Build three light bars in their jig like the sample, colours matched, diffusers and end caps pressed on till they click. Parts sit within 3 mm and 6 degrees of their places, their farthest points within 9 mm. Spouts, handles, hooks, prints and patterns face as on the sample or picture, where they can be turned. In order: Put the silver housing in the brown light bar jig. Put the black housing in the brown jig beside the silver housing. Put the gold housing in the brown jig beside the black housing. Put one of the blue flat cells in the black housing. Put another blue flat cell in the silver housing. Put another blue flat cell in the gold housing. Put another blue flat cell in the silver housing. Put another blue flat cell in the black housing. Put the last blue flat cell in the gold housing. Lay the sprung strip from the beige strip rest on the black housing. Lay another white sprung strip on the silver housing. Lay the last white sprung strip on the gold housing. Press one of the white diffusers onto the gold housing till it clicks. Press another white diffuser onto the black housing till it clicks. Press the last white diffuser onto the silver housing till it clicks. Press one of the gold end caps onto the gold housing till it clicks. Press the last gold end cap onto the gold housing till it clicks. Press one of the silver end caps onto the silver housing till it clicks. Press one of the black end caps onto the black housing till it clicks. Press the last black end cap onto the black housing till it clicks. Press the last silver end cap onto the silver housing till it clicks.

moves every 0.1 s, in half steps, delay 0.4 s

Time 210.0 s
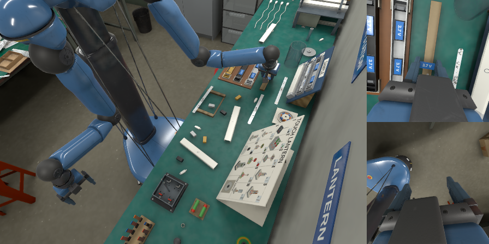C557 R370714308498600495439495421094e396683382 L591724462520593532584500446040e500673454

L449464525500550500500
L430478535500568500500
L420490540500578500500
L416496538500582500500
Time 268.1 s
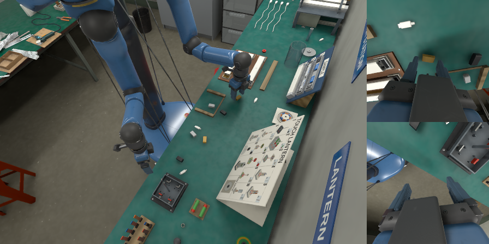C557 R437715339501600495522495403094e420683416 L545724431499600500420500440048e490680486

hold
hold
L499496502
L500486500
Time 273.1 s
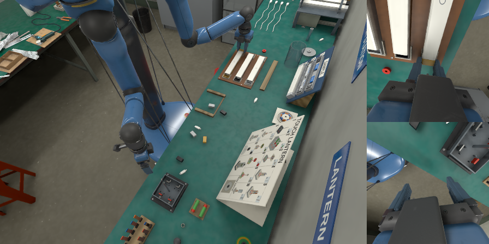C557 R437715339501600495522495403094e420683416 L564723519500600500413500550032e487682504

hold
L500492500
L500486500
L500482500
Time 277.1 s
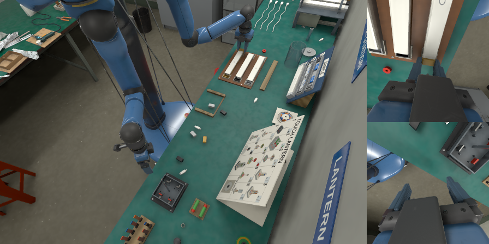C557 R437714339501600495522495403094e420683416 L564723519499600500413499550032e488682504

hold
hold
L500492500
L500484500
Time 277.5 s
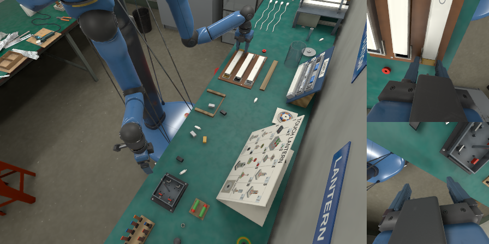C557 R437714339501600495522495403094e420683416 L564723519499600500413499549043e488682504

L502482501
L500484500
hold
hold
L500500500500500500464
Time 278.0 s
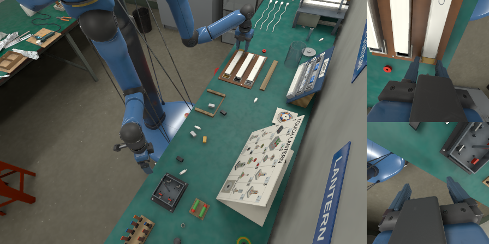C557 R437714339501600495522495403094e420683416 L564721519499600500413500549043e488682504

hold
hold
hold
hold
hold
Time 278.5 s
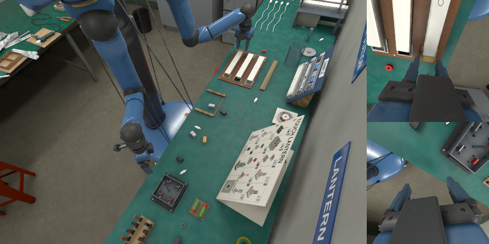C557 R437715339501600495522495403094e420683416 L564719519499600500413500549043e489682504

L500502500
L500514500
L498526499
L496526499
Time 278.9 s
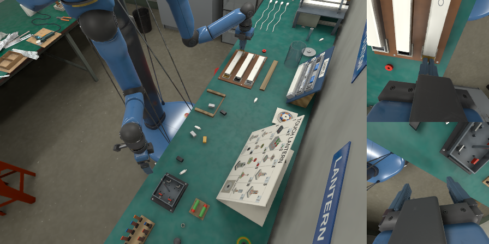C557 R437715339501600495522495403094e420683416 L564719519499600500413500549004e489682504

L496536499
L494544498
L494550500
L492550499
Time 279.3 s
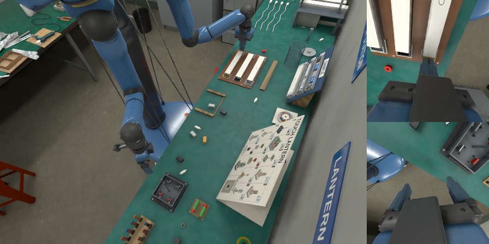C557 R437714339501600495522495403094e420683416 L564721519500600500413500549004e488682504

L506504502499500502500
hold
hold
hold
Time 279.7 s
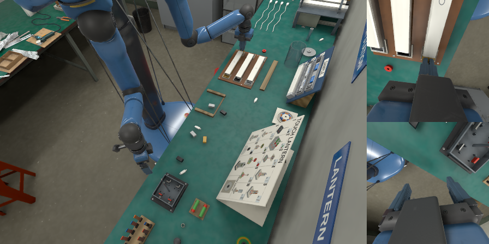C557 R436715339502600495522495403094e420682416 L564721519501600500413501549004e488682504

R498500499
L500504500
L500504500
L498502499
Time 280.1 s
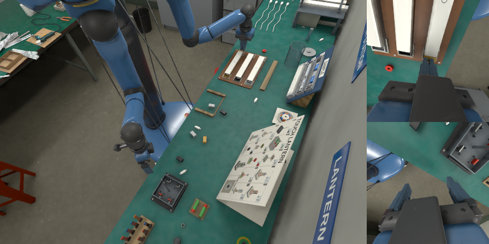C557 R437715339501600495522495403094e420683416 L565721519500600499413501550004e489682504

L494498500
L492494499502500501540
L496494499502500501540
L498496499500500500540
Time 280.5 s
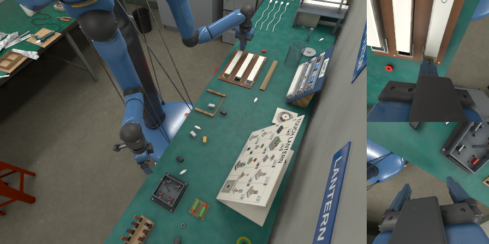C557 R437715339501600495522495403094e420683416 L565721519501600500413501549003e488682504

L500498500500500500540
L500500500500500500532
hold
hold
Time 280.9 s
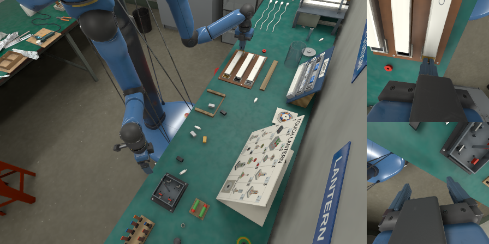C557 R437715339501600495522495403094e420683416 L564720519500600500413500549004e488682504

hold
hold
hold
L500506500
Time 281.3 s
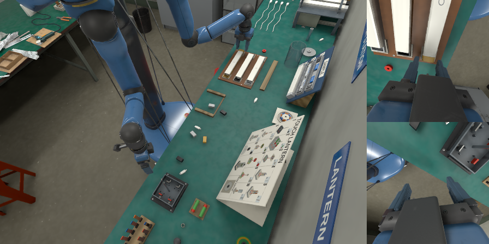C557 R437715339501600495522495403094e420683416 L564720519500600500413500549045e488682504

L500514500
L500518500
L500516500
L500510500
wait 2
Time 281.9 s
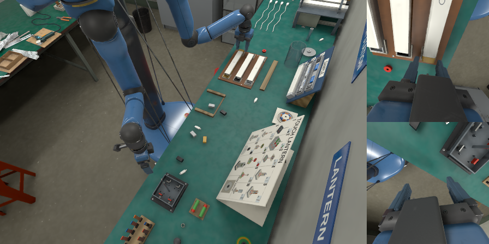C557 R437715339501600495522495403094e420683416 L564722519500600500413500549045e487682504

L498500499500500500479
hold
hold
hold
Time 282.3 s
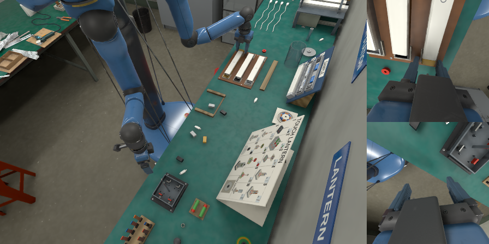C557 R437715339501600495522495403094e420683416 L564724519500600500413500549045e487682504

hold
hold
hold
hold
hold
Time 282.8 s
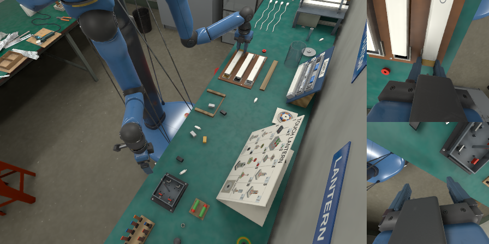C557 R437715339501600495522495403094e420683416 L564724519500600500413500549032e487682504

hold
L500502500
hold
L500500500
L499496502
L499494502
L500496500
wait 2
L500500500
L500502500498500499510
L500502500498500499508
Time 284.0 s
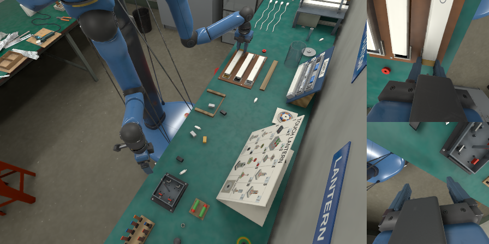C557 R437715339501600495522495403094e420683416 L564724519500600501413500549032e487682504

hold
hold
hold
hold
hold
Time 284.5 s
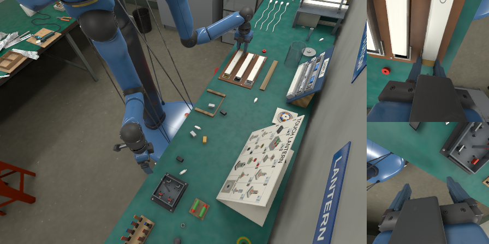C557 R437715339501600495522495403094e420683416 L564724519501600500413500549032e487682504

L500496500
L500494500500500500484
hold
hold
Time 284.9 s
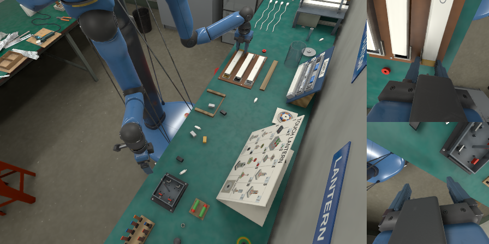C557 R437715339501600495522495403094e420683416 L564724519501600500413501550040e487682504

hold
L498498499
L498494499500500500490
L500490500
hold
L500496500
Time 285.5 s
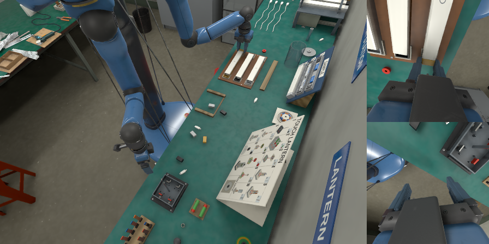C557 R437715339501600495522495403094e420683416 L564723519501600500413501550032e487682504

hold
hold
L500502500
L500506500499500502516
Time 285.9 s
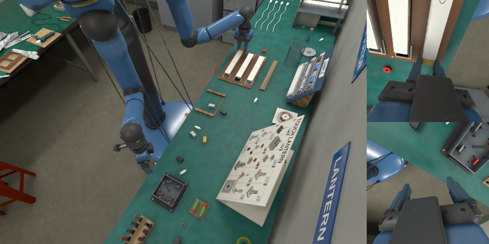C557 R437715339501600495522495403094e420683416 L564722519501600500413501549032e487682504

L500506500
hold
hold
L498498499
L498486499
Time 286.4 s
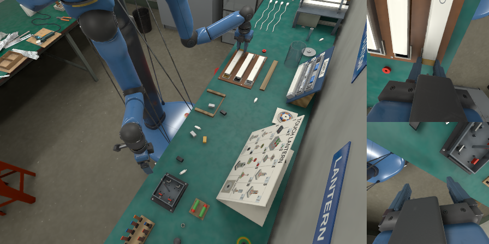C557 R437715339501600495522495403094e420683416 L564723519501600501413500550032e487682504

L497474497500502500500
L493468480501506498500
L483466457500510496500
L468476427500516494500
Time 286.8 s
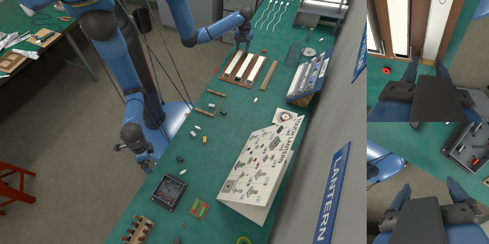C557 R437715339501600495522495403094e420683416 L564723519500600500413500550048e487682504

L458486404500520494500
L452494391499524497500
L450498386498526499500
L450500386498526499500
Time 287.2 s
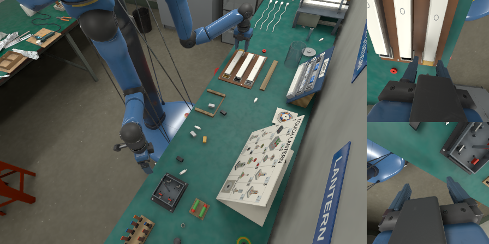C557 R437715339501600495522495403094e420683416 L562717514502600500415501553048e485682503

L450502386497524501500
L450502386497524501500
L450500386497526501500
L451500384497526501500
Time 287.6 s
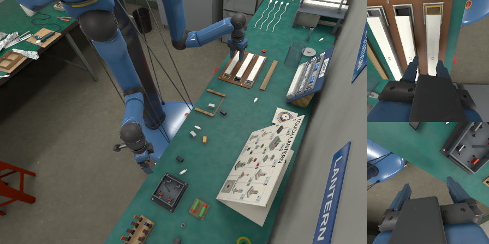C557 R437715339501600495522495403094e420683416 L550715488505600500428504569048e474683502

L451500384497526501500
L451500384497526501500
L451500384499524504500
L449500383500524504500
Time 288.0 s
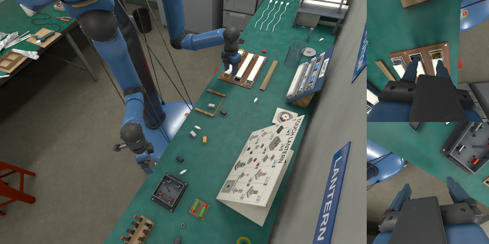C557 R437715339501600495522495403094e420683416 L540715466505600499440504580048e472683503

L448500385501526503500
L450500386501526503500
L450500386503526503500
L451500384503526503500
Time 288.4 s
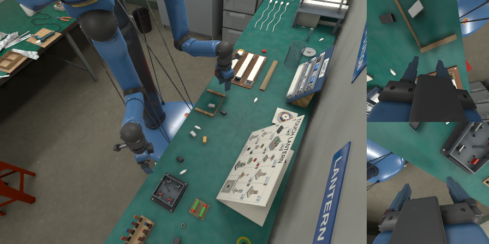C557 R437715339501600495522495403094e420683416 L528715438503600498459503591048e478683499

L451498384499524502500
L449498383497524501500
L451500384499526502500
L452500387499526502500
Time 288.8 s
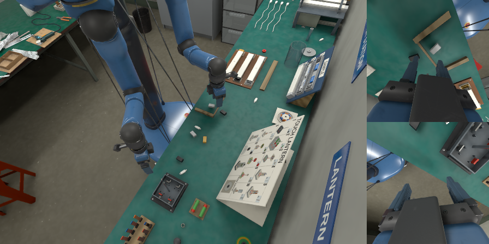C557 R437715339501600495522495403094e420683416 L518715416501600500475500597048e484681484

L455504394498524499500
L462514410498520499500
L470522428497514501500
L484526457497508501500
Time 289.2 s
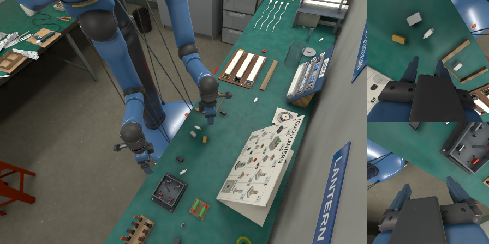C557 R437715339501600495522495403094e420683416 L506715388500600501497499600048e485675466

L494526483
L501516496
L502506501
L502500501500500500500
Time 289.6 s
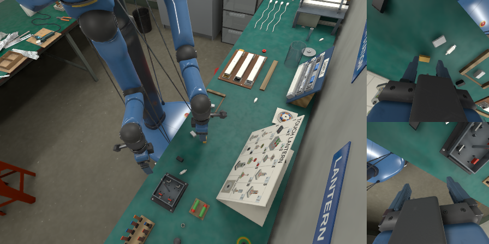C557 R437715339501600495522495403094e420683416 L498718372500600500509500600048e484666450

L500500500
hold
L500508500
L500516500
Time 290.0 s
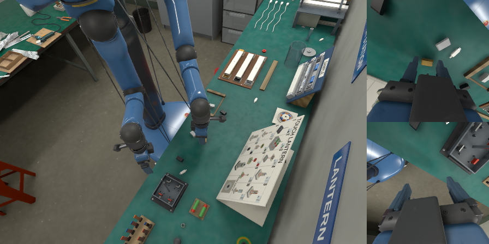C557 R437715339501600495522495403094e420683416 L498722369500600500511500599048e484665448

L500520500
L500520500500502500476
hold
L500502500
hold
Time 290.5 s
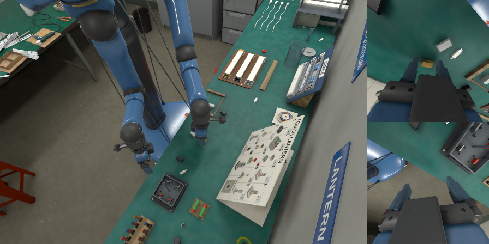C557 R437715339501600495522495403094e420683416 L498725369500600500511500599048e484665448

hold
hold
L500498500
L500486500
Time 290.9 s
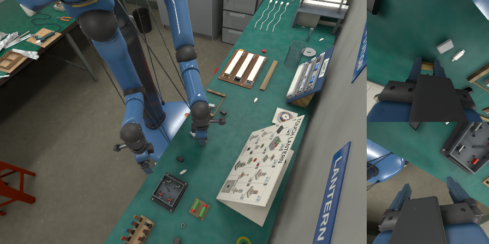C557 R437715339501600495522495403094e420683416 L498727369500600500512500599032e484665448

L501472503
L503456510500496500500
L506446522500492500500
L519452550500482500500
L532468583502472501500
L538484605502464501500
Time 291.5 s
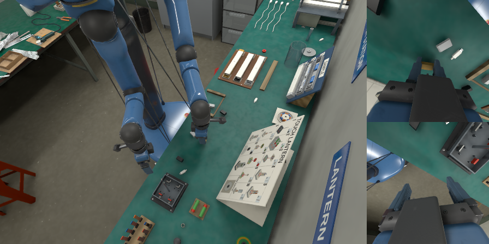C557 R437715339501600495522495403094e420683416 L498724369500600500512500599032e484665448

L543494616500462500500
L544500618500460500500
L545502616498460499500
L545502616497460497500
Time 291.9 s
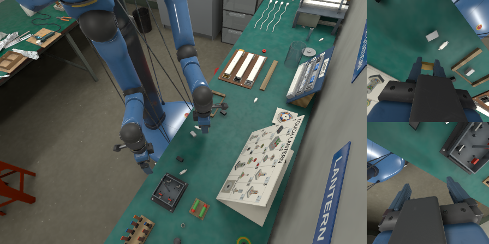C557 R437715339501600495522495403094e420683416 L502714380500600499498501600032e485671457

L545502616495460496500
L545502616494460498500
L545502616496458499500
L545500616499458497500
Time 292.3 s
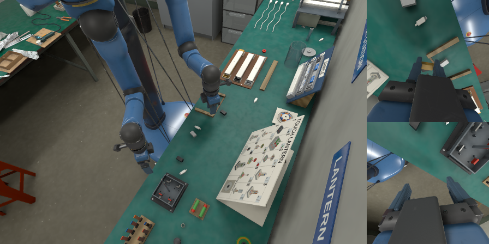C557 R437715339501600495522495403094e420683416 L511713405500600498469502595032e484679478

L544500618501460498500
L543504616501462498500
L541506609503462499500
L534512593505468504500
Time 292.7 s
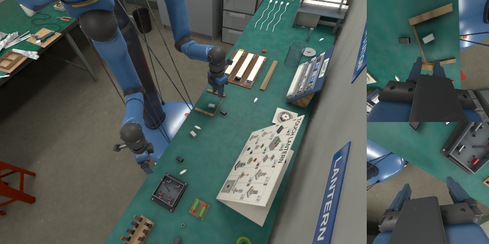C557 R437715339501600495522495403094e420683416 L521713431503600494441507581032e478683497

L527520575508474507500
L515526544508484507500
L505526519507494505500
L502514505
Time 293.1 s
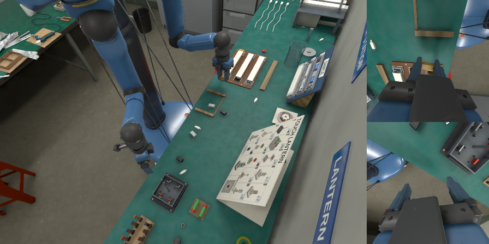C557 R437715339501600495522495403094e420683416 L530713456505600495420507560032e469683506

L502504501500500500500
L500500500
hold
hold
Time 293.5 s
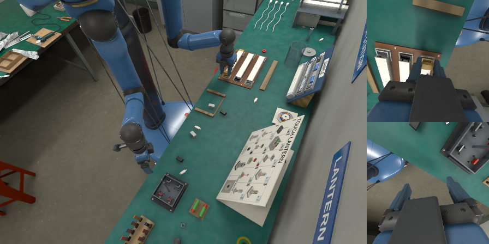C557 R437715339501600495522495403094e420683416 L534718467501600500413500550032e468683506

L500504500
L501510503
L501512503
L501510503
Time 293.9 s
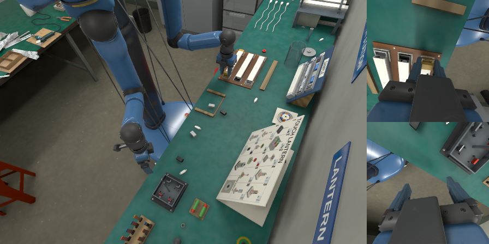C557 R437715339501600495522495403094e420683416 L534719467501600500413500550032e468683506

L502510501
L500512500
L500512500
L500512500
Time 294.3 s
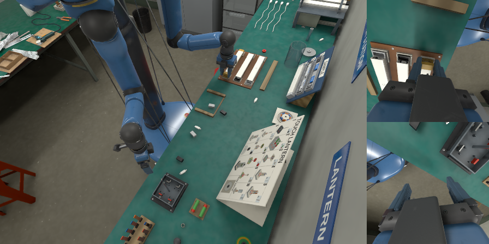C557 R437715339501600495522495403094e420683416 L534721467500600500413500550032e467683506

L499514502
L497520501
L497528503
L497534503
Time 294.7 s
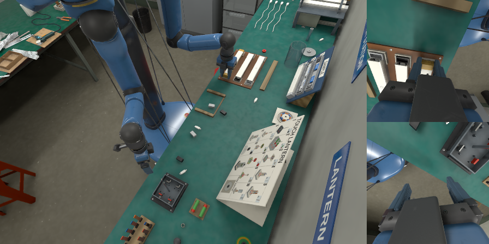C557 R437715339501600495522495403094e420683416 L534723467500600500413500550032e467682507

L497536503
hold
hold
hold
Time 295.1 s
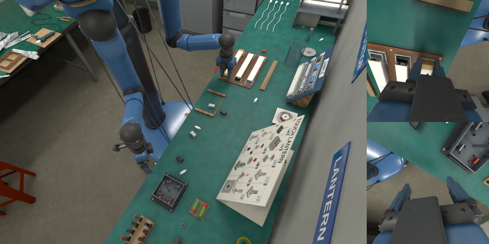C557 R437715339502600495522495403094e420682416 L534724467502600500413502550032e466682507

L497512501
L498502499500500500510
L498500499500500500508
hold
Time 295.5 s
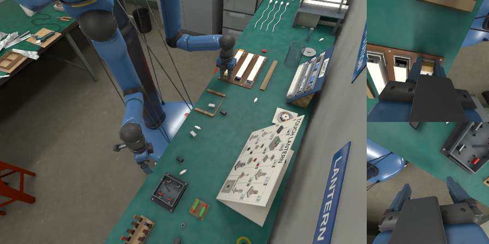C557 R437715339501600495522495403094e420683416 L534725467501600500413501550032e466682507

hold
hold
L500498500
hold
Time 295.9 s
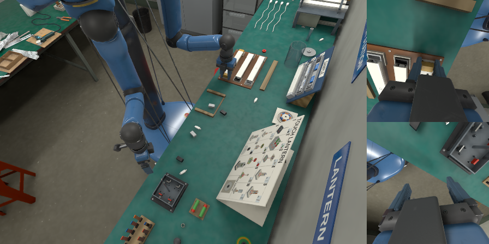C557 R437715339501600495522495403094e420683416 L534725467502600500413501550032e466682507

L502492501
L502488501501500503484
L500492500
hold
hold
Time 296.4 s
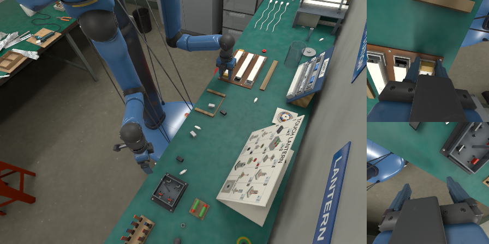C557 R437714339501600495522495403094e420683416 L534725467501600500413501550040e466682507

hold
hold
L500498500500500500490
hold
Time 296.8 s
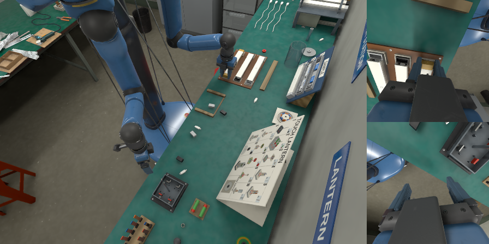C557 R437715339501600495522495403094e420683416 L534723467500600501413500550032e467682507

hold
hold
L499496502
L499492502
L500492500500502500500
L500496500
L500498500500500500500
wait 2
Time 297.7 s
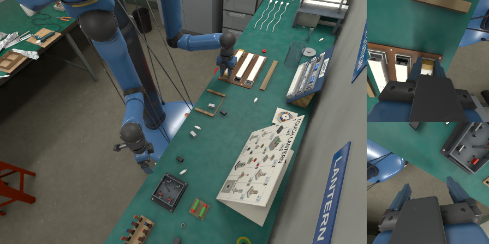C557 R437715339501600495522495403094e420683416 L534723467500600500413500550032e467682506

L500502500
L500506500501500498516
hold
L500502500
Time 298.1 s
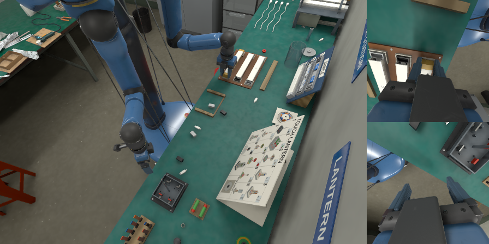C557 R437715339501600495522495403094e420683416 L534722467500600499413500550032e467682506

hold
L500498500
L500488500
L499476497
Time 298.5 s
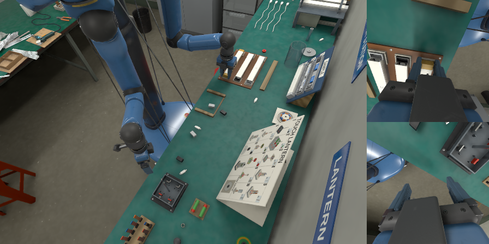C557 R437715339501600495522495403094e420683416 L534723467500600500413500550040e467682507

L491468479499498497500
L481468456497494497500
L466476429497490497500
L455488407496488499500
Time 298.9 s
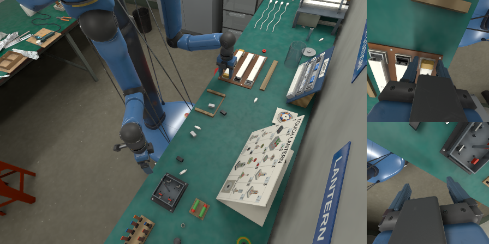C557 R437715339501600495522495403094e420683416 L534722467500600500413500550048e467682506

L451496395496488500500
L448500392497488501500
L448502396499486504500
L452506404500486504500
